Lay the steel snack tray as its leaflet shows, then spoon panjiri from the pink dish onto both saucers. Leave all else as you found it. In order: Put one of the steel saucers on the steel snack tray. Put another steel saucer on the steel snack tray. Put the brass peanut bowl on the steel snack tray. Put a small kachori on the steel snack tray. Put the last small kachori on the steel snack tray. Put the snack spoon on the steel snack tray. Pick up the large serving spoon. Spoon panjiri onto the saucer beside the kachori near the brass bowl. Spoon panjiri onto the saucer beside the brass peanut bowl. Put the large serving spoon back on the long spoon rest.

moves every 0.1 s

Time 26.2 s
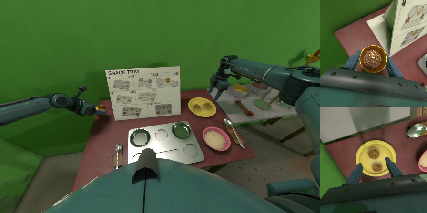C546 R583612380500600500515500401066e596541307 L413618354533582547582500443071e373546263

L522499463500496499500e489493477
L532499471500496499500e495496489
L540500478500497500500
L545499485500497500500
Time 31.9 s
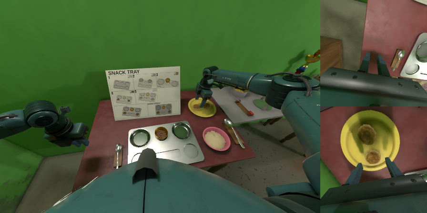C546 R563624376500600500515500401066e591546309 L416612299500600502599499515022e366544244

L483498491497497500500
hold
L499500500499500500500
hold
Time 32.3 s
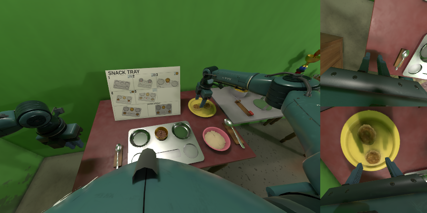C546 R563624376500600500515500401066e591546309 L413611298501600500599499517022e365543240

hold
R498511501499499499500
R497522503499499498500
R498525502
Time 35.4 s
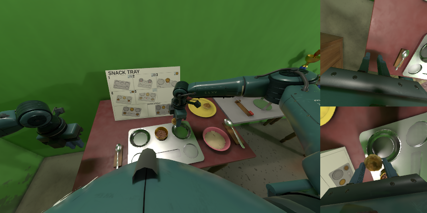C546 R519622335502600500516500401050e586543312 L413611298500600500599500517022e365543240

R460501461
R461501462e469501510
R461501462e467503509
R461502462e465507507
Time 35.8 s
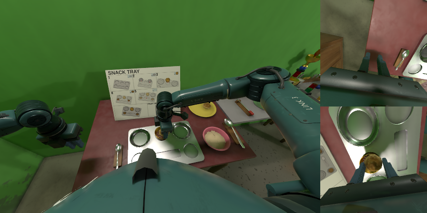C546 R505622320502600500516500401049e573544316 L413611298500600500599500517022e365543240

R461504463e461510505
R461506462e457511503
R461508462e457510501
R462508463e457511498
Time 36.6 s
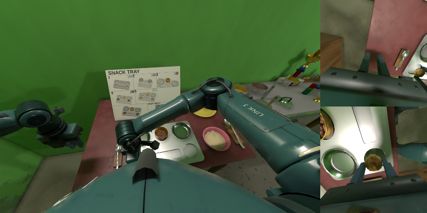C546 R474627290502600500516499401049e543552315 L413611298501600500599500517022e366543240

hold
hold
hold
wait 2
R502504497501500501500
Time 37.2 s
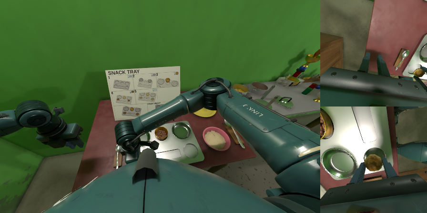C546 R474627290501600500516500401049e542552315 L413611298501600500599499517022e365543240

R503508494502500502500
R502513495502500501500
R501514499
R500510500
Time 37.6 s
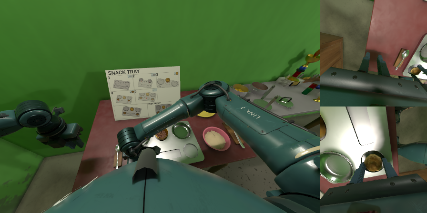C546 R475632289500600502516502401049e542555315 L413611298501600500599499517022e365543240

R500505500500500500517
hold
hold
hold
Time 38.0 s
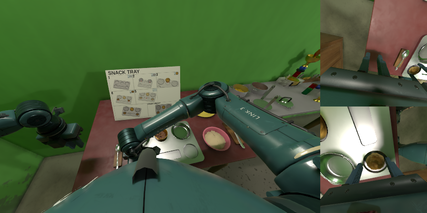C546 R475633289500600502516502401066e542555314 L413611298500600500599500517022e365543240

hold
hold
R501488500
R503475502
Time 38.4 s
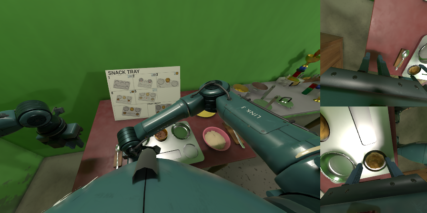C546 R475629289500600502516502401066e543554315 L413611298501600500599499517022e365543240

R514473511500500499500
R527479521500499497500
R536485529501499497500
R541490534501499496500
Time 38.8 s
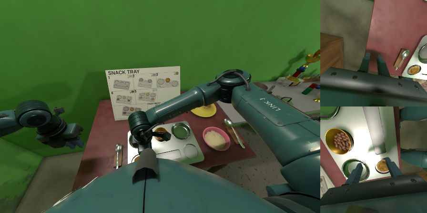C546 R488621299503600503517502402066e554547317 L413611298501600500599499517022e365543240

R543494535500498496500
R544495535500498496500
R545496536501499496500
R544497536501499495500
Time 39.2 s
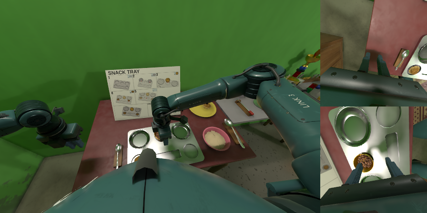C546 R507619314509600504520502402066e572542316 L413611298501600500599499517022e365543240

R544499537501498495500
R543500538501498496500
R542501539501499496500e523493492
R543501540501499496500e520491493
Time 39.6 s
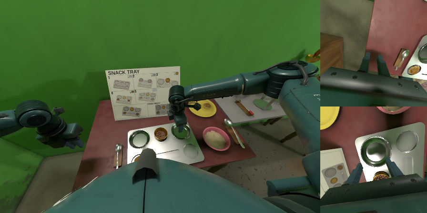C546 R525620331516599505522501403066e584538313 L413611298501600500599499517022e365543240

R542501538502498496500e520494492
R543500537502498496500
R544500536501499495500
R544500536501499495500
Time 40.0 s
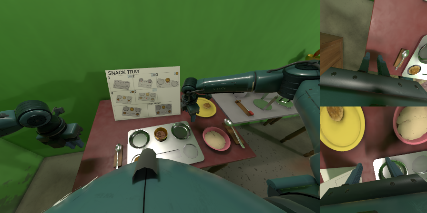C546 R544620347522597507525501403066e592537309 L413611298501600500599499517022e365543240

R543501536501499496500
R544503536502498496500
R544504535502498496500
R544505535501499496500
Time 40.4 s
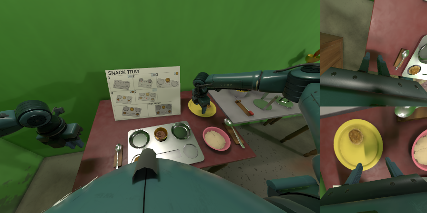C546 R561621361526596509527502404066e595538307 L413611298501600500599499517022e365543240

R543506535501499496500
R541507534502498496500
R536506530502498497500
R529504524502499497500
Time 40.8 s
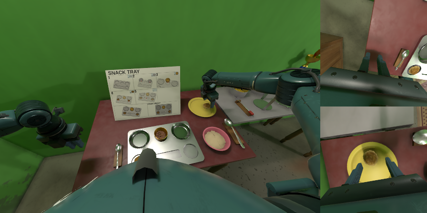C546 R581624377532594511529501404066e594541308 L413611298500600500599500517022e365543240

R515503514
R503501505
hold
hold
hold
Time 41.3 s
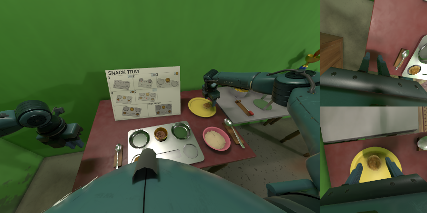C546 R583625379533594512530502405066e592543309 L413611298501600500599499517022e365543240

R500500500
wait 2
R498509501498500500500
R496519501497501500500
R496522501
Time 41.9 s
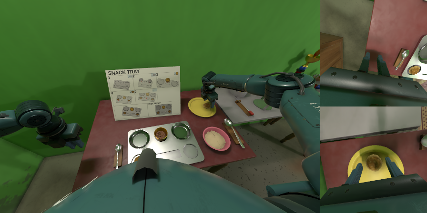C546 R582630379533594509529499404066e589546310 L413611298500600500599500517022e365543240

R499519500500500500497
R500513500
R500508500
R499504501500500500497
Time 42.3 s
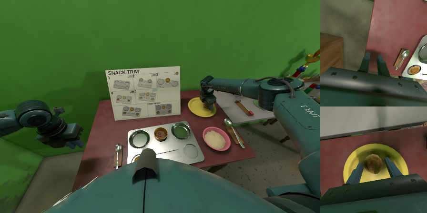C546 R582635380533594509529499404060e587549311 L413611298501600500599499517022e365543240

hold
R500500500500500500497
hold
R500500500500500500497
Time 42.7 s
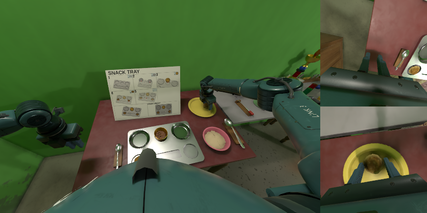C546 R582635380533594509529499404054e586550311 L413611298501600500599499517022e365543240

R500500500
R500498500500500500497
R499487498
R497475495
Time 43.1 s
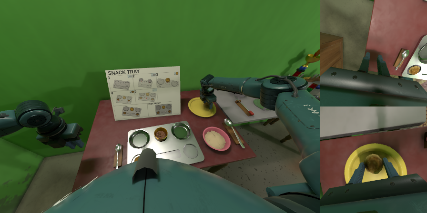C546 R581633379533594509529499404053e587548310 L413611298500600500599500517022e365543240

R492471485e517474495
R486475473500500500497e521475492
R479485462
R475493455499500500500
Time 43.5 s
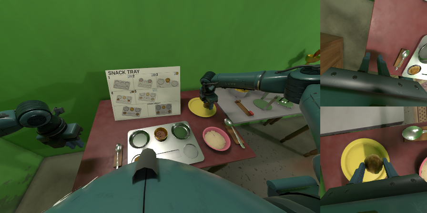C546 R574622366533594510529500404051e596538307 L413611298501600500599499517022e365543240

R473497452
R473498451499500500497
R473500451
R473501452
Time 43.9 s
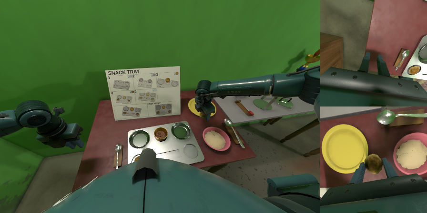C546 R563621345533594510530500404050e602536303 L413611298501600500599499517022e365543240

R473502451
R473502451e495500503
R472503450499501500497
R472504450
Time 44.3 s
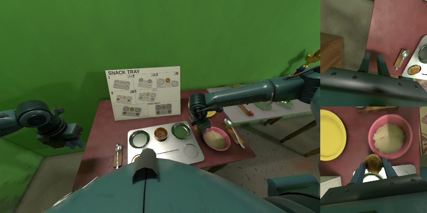C546 R552622327533594510529500404049e600536304 L413611298500600500599500517022e365543240

R473507449
R474509450
R478509457
R483507467
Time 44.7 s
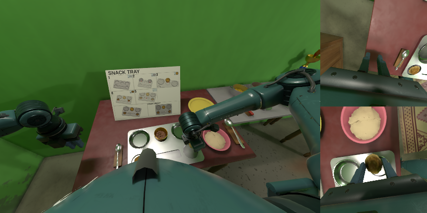C546 R541625304533594509529499404048e592542309 L413611298500600500599500517022e365543240

R490504481500500500497
hold
hold
hold
hold
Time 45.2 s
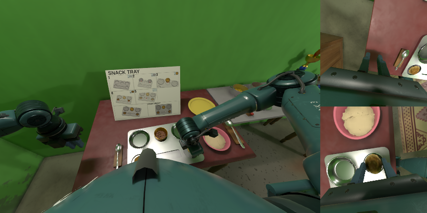C546 R539626301533594509529499404046e589544310 L413611298501600500599499517022e365543240

hold
hold
R499507501500498499500
R499514501500496499500
R499516501
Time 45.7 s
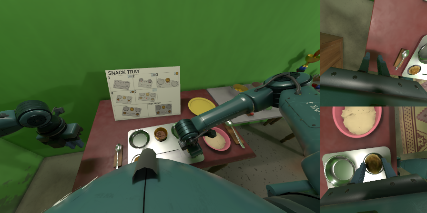C546 R539629301533594510531499405046e588546311 L413611298501600500599499517022e365543240

R500513501501499500500e495506501
R500509500e497503501
R499504500500500500520e498501501
hold
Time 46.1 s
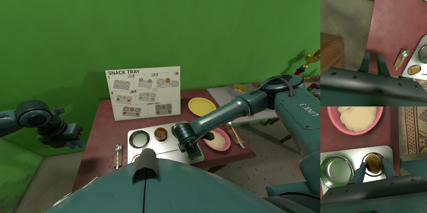C546 R539633301533594511532500405049e586547311 L413611298500600500599500517022e365543240

R500500501
R501501499
hold
hold
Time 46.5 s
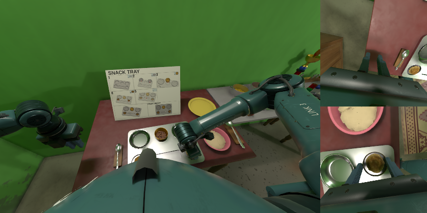C546 R539632301533594511532500405066e586547311 L413611298501600500599499517022e365543240

hold
hold
hold
hold
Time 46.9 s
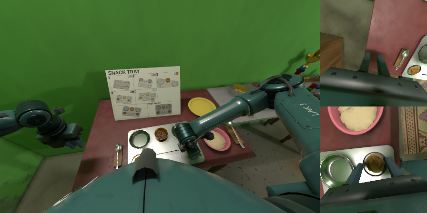C546 R539632301533594511532500405066e586547311 L413611298501600500599499517022e365543240

hold
R501488500 L515506500
R502476500500501501460 L531512499
R506473503500505503460 L544516499e509512535
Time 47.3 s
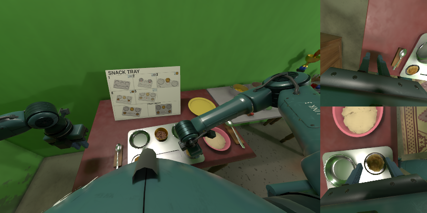C546 R539627301533594511532500405064e588544311 L419614298500600500599500517022e367545245

R513479505499511505460 L549518499
R521484509499518508500 L552519497
R528489512499522511500 L551519493
R531491512500525513500 L545516489
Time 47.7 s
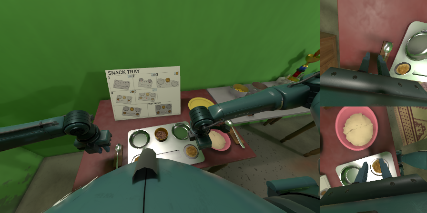C546 R547620305523597503508501400028e605539300 L441622296500600500599500517022e374553263

R532493511502527513500 L535513488
R533494509504526512500 L519507492
R534495508505526512500 L506502497
R534496507507527512500
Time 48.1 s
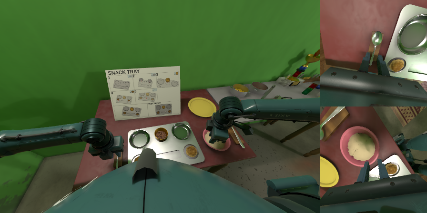C546 R562617309505600502468503405024e624538278 L450625292500600500599500517022e379559269

R534496506507526511500
R534496507507526511500
R534496508507526511500
R536496508508527511500
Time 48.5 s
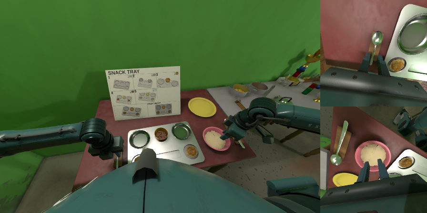C546 R576615312491599513433504426024e632539254 L450625292500600500599500517022e379559269

R535496508509526510500
R536495510510526508500e501502458
R536495511510526507500e499505464
R534494511511525506500
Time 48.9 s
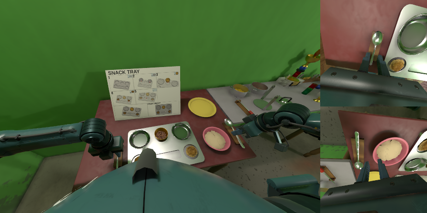C546 R592613317487594532409502458024e634540236 L450625292500600500599500517022e379559269

R531495510510522504500
R524496508508517503500
R517497506506512502500
R509498503
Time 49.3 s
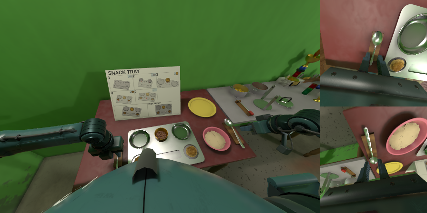C546 R602612320492589545402500482024e633541228 L450625292500600500599500517022e379559269

R503499501501502500500
hold
hold
L500506500
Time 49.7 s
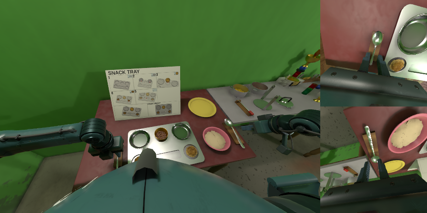C546 R603611321493588547401500485024e633541228 L450625292500600500599500517022e379559269

L500512500
L500515499501500499500
L500514499
L500510499
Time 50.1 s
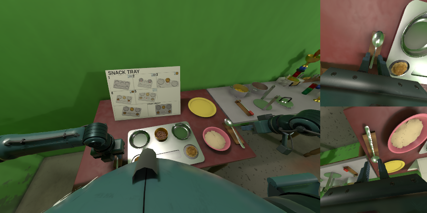C546 R603611321494588547401501485024e633541228 L450631292501600500599499517022e379561268

L501506500
L500503501
hold
L500500500
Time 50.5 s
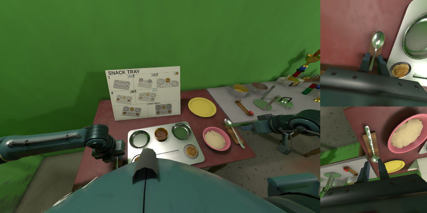C546 R603611321493588547401501485024e633541228 L450632292501600501599499517022e380562268

L500500500500500500478
hold
hold
hold
